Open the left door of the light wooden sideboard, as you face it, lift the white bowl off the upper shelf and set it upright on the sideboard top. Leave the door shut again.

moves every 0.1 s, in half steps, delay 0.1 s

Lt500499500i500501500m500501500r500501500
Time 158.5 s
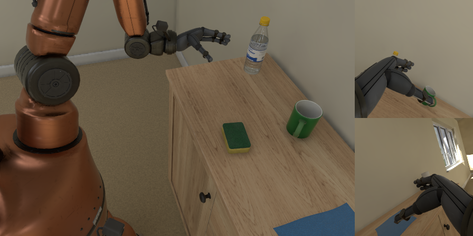C547 R522618282584519551554467423081t513490603i518589604m503590605r489590602e441551265 L531616418584517449447512416080t513510603i518411604m503411605r489410602e462541413

L500500500504502499500t500496501i500505501m500505500r500505500
L500498500510504499500t500495501i500507501r500505500
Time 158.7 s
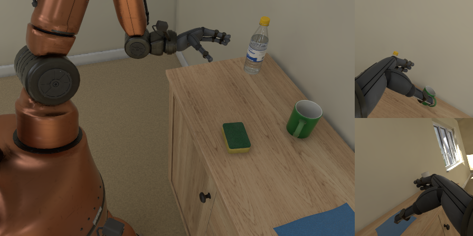C547 R522618282584519551554467423081t513490603i518589604m503590605r489590602e441551265 L531616418584517449446513417080t513509604i518413605m503412605r489412602e462541413

L500498500517508498500t500493501i500506501m500505500r500505500
L499498499524512496500t500496501i500502500m500501500r500505500
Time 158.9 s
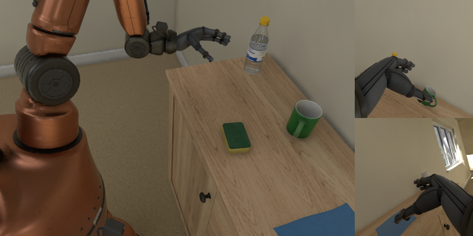C547 R522618282584519551554467423081t513490603i518589604m503590605r489590602e441551265 L531616418583519448445517418077t513506604i518417605m503415605r489415602e462541413

L497500500530516494500t500490502i500505501m500503501
L496500498533516494500t500499500i500499500m500501500
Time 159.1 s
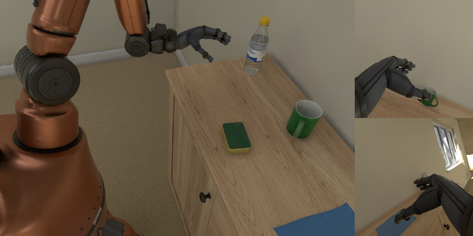C547 R522618282584519551554467423081t513490603i518589604m503590605r489590602e441551265 L530616417580524445440529425071t513502605i518419606m503416605r490418602e463542415

L494502497533516494500t500491501i500505501m500503500
L493504496531516492500t500482500i500510501m500505500
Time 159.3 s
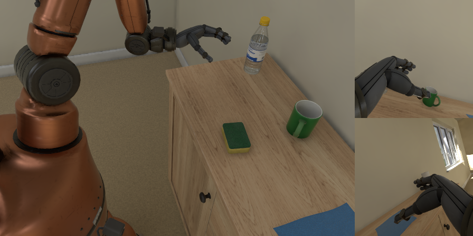C547 R522618282584519551554467423081t513490603i518589604m503590605r489590602e441551265 L530616417577529444436539433067t513499606i518420606m503418605r490419602e464543415

L492508494531516492500t501475499i500514501m500507500
L490510493531516492500t500508499i500495499m500500499
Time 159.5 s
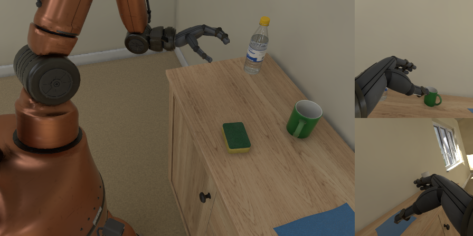C547 R522618282584519551554467423081t513490603i518589604m503590605r489590602e441551265 L529617416575534443434549443046t513484606i518429607m503422606r490419602e465544417

L486512491531516492500t500518499m500497500
L485516490531516492500
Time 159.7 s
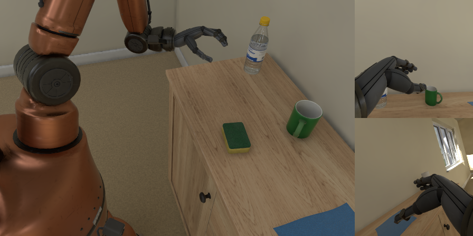C547 R522618282584519551554467423081t513490603i518589604m503590605r489590602e441551265 L527619415572539443432557453059t513494606i518423606m503421605r490419602e465545418

L483520488531516492500m500499500
L481524485531518492500t500503499
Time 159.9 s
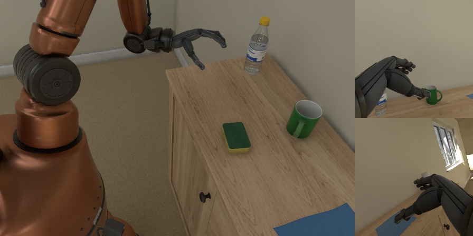C547 R522618282584519551554467423081t513490603i518589604m503590605r489590602e441551265 L526621414570544443432564465069t513501605i518420606m503419605r490419602e467547419

L478528482530518491500
L476534481530516491500
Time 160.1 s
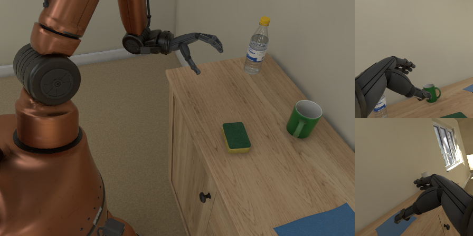C547 R522618282584519551554467423081t513490603i518589604m503590605r489590602e441551265 L523624412568548444432570478069t513502605i518419606m503420605r490419602e468549421

L474540478531516490500
L474544475531516490500
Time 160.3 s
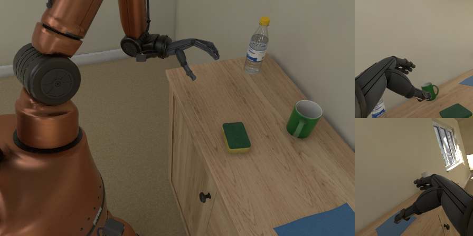C547 R522618282584519551554467423081t513490603i518589604m503590605r489590602e441551265 L520629410566552446434574490070t513502604i518419606m503420605r490419602e471552423

L473550471531516490500
L471556467530516488500
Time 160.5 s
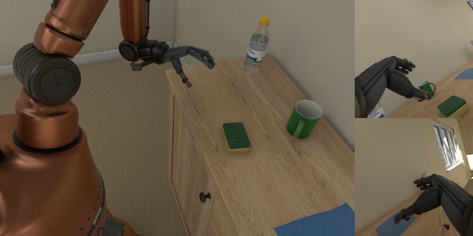C547 R522618282584519551554467423081t513490603i518589604m503590605r489590602e441551265 L517634407565556449437578504070t513502604i518419606m503420605r490419602e473556425

L471562464530516488500
L474568461530516488500
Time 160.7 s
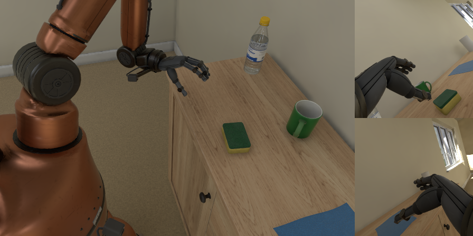C547 R522618282584519551554467423081t513490603i518589604m503590605r489590602e441551265 L514641403565558451441579516070t513502604i518419606m503420605r490419602e477561427

L474574458531516490500
L477576455533514488500
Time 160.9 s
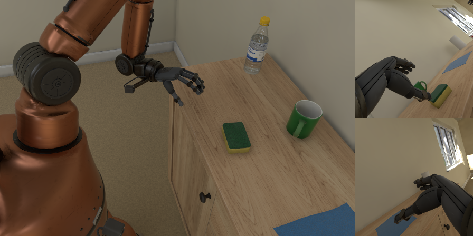C547 R522618282584519551554467423081t513490603i518589604m503590605r489590602e441551265 L511650398565561454446579529070t513502604i518419606m503420605r490419602e481568429

L479580451533514488500
L480582450530514488500
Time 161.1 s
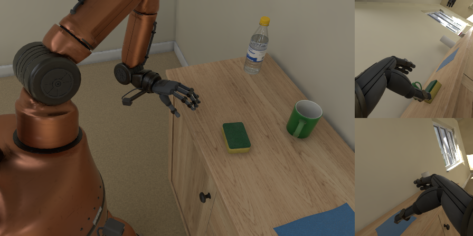C547 R522618282584519551554467423081t513490603i518589604m503590605r489590602e441551265 L509656395566562458450578538070t513502604i518419606m503420605r490419602e483572430

L486584447532514487500
L490588446533512488500
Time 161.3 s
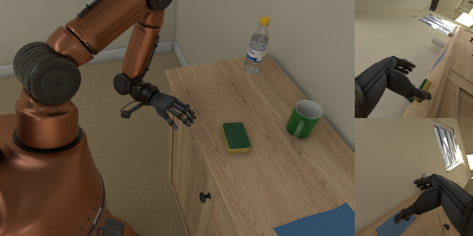C547 R522618282584519551554467423081t513490603i518589604m503590605r489590602e441551265 L507668388567564462458574552070t513502604i518419606m503420605r490419602e489586431

L496588443533512488500
L500588442533512488500
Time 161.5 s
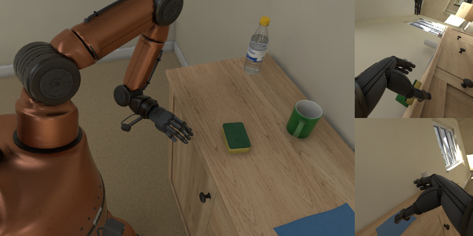C547 R522618282584519551554467423081t513490603i518589604m503590605r489590602e441551265 L507678382568565467464569563070t513502604i518419606m503420605r490419602e493595429

L506588442533512488500
L513586441534510487500
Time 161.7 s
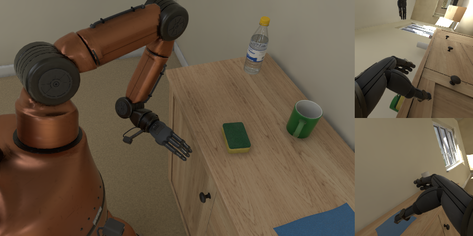C547 R522618282584519551554467423081t513490603i518589604m503590605r489590602e441551265 L507688375570566472471562572070t513502604i518419606m503420605r490419602e497605426

L519580441533508488500
L523574443531508490500
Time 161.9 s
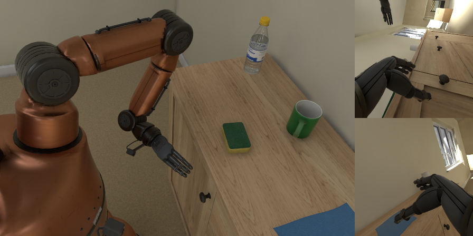C547 R522618282584519551554467423081t513490603i518589604m503590605r489590602e441551265 L510697369573565478476554581070t513502604i518419606m503420605r490419602e500612421

L523558454526506492500
L518542467519504493500
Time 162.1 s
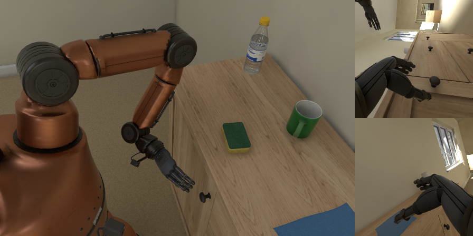C547 R522618282584519551554467423081t513490603i518589604m503590605r489590602e441551265 L512704364574564482480546586070t513502604i518419606m503420605r490419602e503618416

L509524480511502495500
L503508492
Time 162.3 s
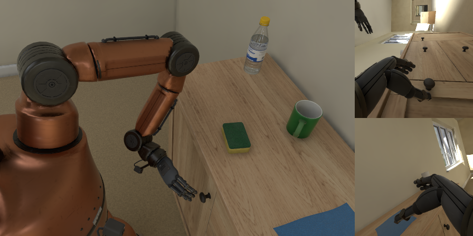C547 R522618282584519551554467423081t513490603i518589604m503590605r489590602e441551265 L513707361576563485482543589070t513502604i518419606m503420605r490419602e504620414

hold
hold
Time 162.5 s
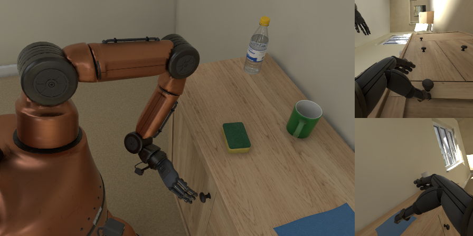C547 R522618282584519551554467423081t513490603i518589604m503590605r489590602e441551265 L514707361576563485482542589070t513502604i518419606m503420605r490419602e504620414

L503502500t500499500m500501500r500501500
L516512496t500495500i500504500m500505500r500505500
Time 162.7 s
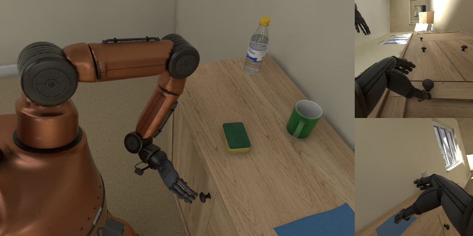C547 R522618282584519551554467423081t513490603i518589604m503590605r489590602e441551265 L514707361576563485482542589069t513502604i518419606m503420605r490419602e504620414

L530522494t500495500
L541528494t500495500m500505500r500505500
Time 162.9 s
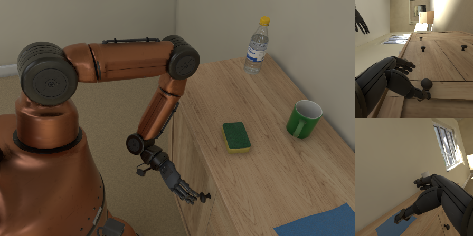C547 R522618282584519551554467423081t513490603i518589604m503590605r489590602e441551265 L517710360576563485482542589062t513498605i518422606m503423605r490423602e504621413

L547528494t500495500i500504500m500505500r500505500
L541522497t500495500m500505500r500505500
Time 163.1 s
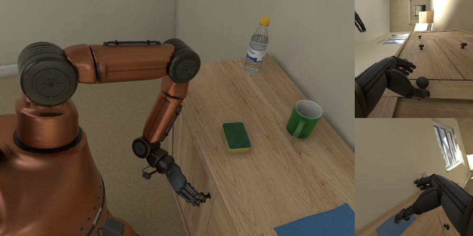C547 R522618282584519551554467423081t513490603i518589604m503590605r489590602e441551265 L522713360576563485482542589058t513496605i518424606m503426605r490425602e505623411

L533514500t500495500i500504500m500505500r500505500
L517508500t500496500i500504500m500505500r500505500
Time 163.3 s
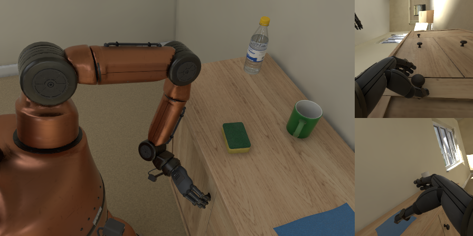C547 R522618282584519551554467423081t513490603i518589604m503590605r489590602e441551265 L525715360576563485482542589053t513493605i518426606m503428605r490428602e505623410

L506502500t500496500i500504500m500505500r500505500
Lt500496500i500504500m500505500r500505500
